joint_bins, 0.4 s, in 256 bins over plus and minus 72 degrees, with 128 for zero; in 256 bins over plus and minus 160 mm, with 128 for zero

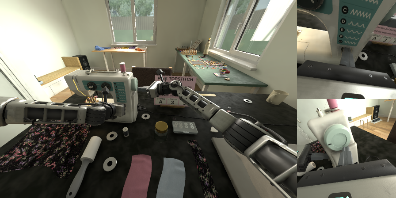R joints 66 8 -60 55 -69 38 -58, 628 108 200, 33 91 -25, 94 -34 0, 0. L joints 93 55 -115 119 12 -55 -85, 545 201 133, 87 -8 -49, -10 -100 -1, 0. Torso joints 337. Base. Head 6 34. Camera 127 8 478, 82 8 -56, 10 -99 0

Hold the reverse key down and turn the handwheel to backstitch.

136 122 131 115 131 135 125 1 128 128 128 128 128 128 128 1 128 128 128 128 128 128
